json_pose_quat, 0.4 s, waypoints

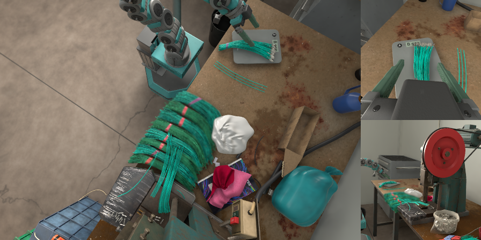R 403 59 846, 72 22 -65, 29 -96 0, 80. Camera 401 -498 1505, -9 13 -99, 84 55 0
{"arm": {"position": [0.403, 0.059, 0.846], "rotation": [0.060, -0.900, -0.132, -0.412], "gripper": 0.080}}

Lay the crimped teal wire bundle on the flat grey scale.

{"arm": {"position": [0.360, 0.046, 0.883], "rotation": [0.059, -0.900, -0.132, -0.410]}}
